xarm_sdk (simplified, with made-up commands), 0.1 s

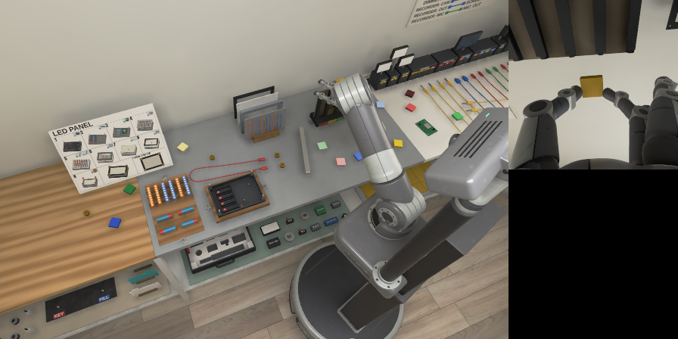R 617 -327 259, 95 -31 1, 31 94 12, 35, tips 0 -31 176, 30 111 168, 0 27 178, -30 106 171. Base. Camera -49 676 1334, 43 -33 -84, -62 -79 0
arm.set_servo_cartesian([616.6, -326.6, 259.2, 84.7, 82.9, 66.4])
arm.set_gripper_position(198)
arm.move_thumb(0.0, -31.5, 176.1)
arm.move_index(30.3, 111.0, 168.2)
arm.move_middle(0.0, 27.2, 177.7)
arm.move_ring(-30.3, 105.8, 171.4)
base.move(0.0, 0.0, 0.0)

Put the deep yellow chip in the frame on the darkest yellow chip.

arm.set_servo_cartesian([621.6, -331.5, 244.4, 39.0, 86.7, 21.9])
arm.set_gripper_position(117)
arm.move_thumb(0.0, -26.2, 175.0)
arm.move_index(30.3, 111.9, 167.8)
arm.move_middle(0.0, 19.9, 175.9)
base.move(-0.1, 0.0, 0.0)
